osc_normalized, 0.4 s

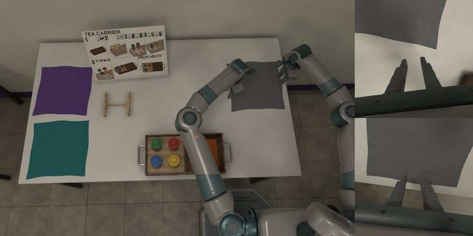R 811 -144 72, 0 0 -100, 100 2 0, 35. L 722 158 95, -1 0 -100, -94 -35 1, 34. Base. Camera 141 436 1417, 32 0 -95, -1 -100 0

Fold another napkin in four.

[0.001, 0.000, -0.076, 0.000, 0.000, 0.000, 0.45, 0.350, -0.260, -0.172, -0.001, 0.006, -0.365, 0.47, 0.000, 0.000, 0.000]
